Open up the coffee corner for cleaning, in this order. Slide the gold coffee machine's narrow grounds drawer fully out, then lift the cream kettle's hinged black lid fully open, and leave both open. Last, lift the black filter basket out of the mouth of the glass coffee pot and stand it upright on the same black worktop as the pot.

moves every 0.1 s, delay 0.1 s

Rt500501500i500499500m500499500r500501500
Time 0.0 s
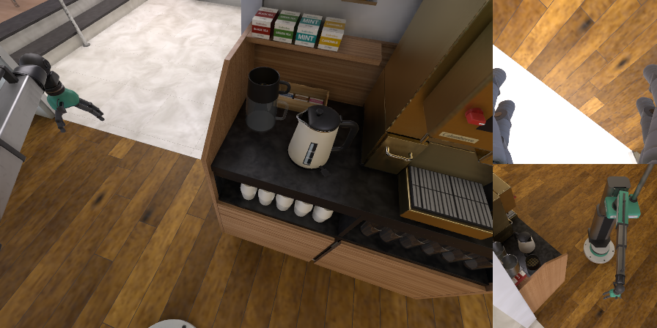C556 R332665416500600500411500455126t518426647i518574647m482574647r482426647e338604392

R505500497499501501500t500509500i500491500m500491500r500509500
R514500492499503503500t500512500i500488500m500488500r500512500
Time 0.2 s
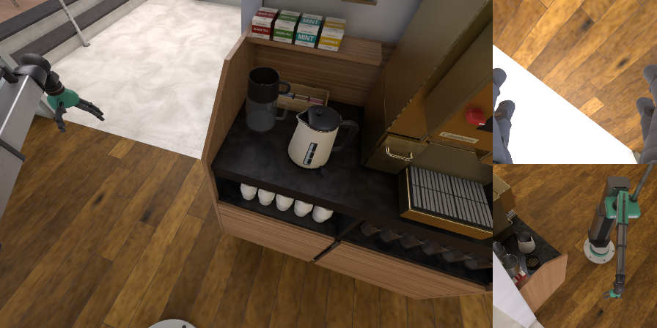C556 R332665416500600500410500456126t518427647i518573647m482573647r482427647e338604392

R527499485498506506500t500511500i500489500m500489500r500511500
R539498477496508509500t500508499i500490499m500490499r500510499
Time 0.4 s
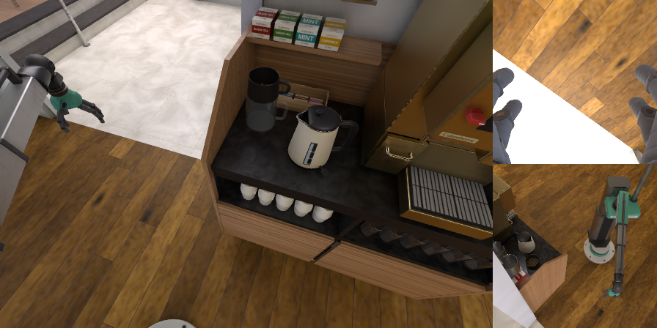C556 R336665413497600499409497458112t518436647i518564647m482564647r482436647e342604391

R546498473496510511500t500506500i500489500m500489500r500511500
R548496472496511511500t500505500i500489500m500489500r500511500
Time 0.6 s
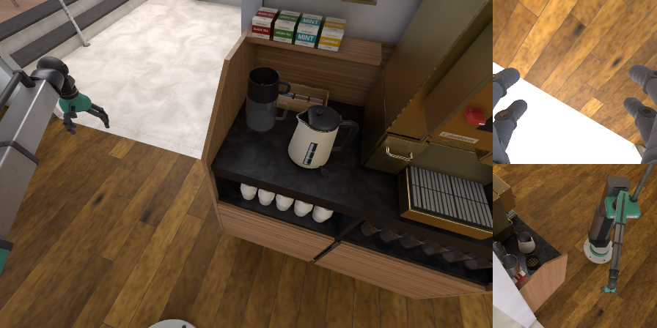C556 R345665408489599496407488465101t518441647i518558647m482558647r482442647e353604387

R548496472496511511500t500506500i500488500m500488500r500512500
R548495472496511510500t500507500i500489500m500489500r500511500
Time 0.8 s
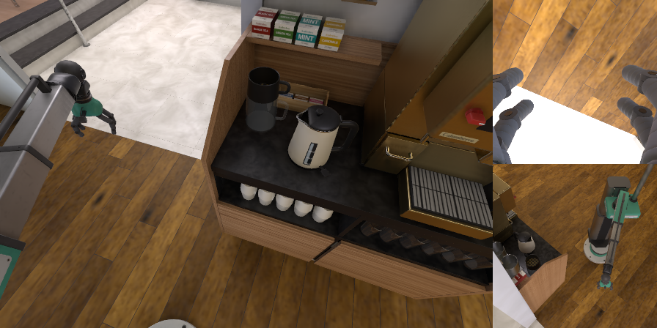C556 R356664402480598494406479474092t518444647i518552647m482552647r482448647e367604382

R549494472496511510500t500508500i500489500m500489500r500511500
R549493473497511510500t500508500i500488500m500488500r500512500
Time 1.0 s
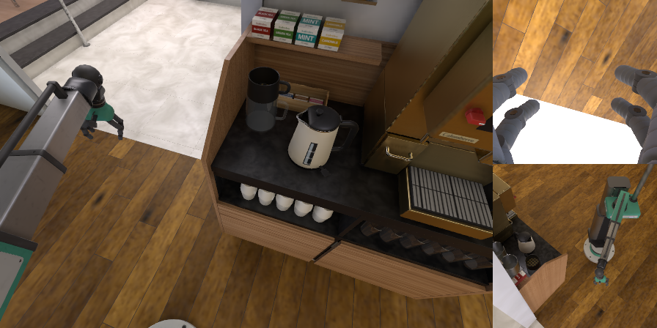C556 R367662395472596493406471483081t518448647i518545647m482545647r482455647e381604376

R548492474498511510500t500509500i500488500m500488500r500512500
R548492474498511510500t500509500i500488500m500488500r500512500
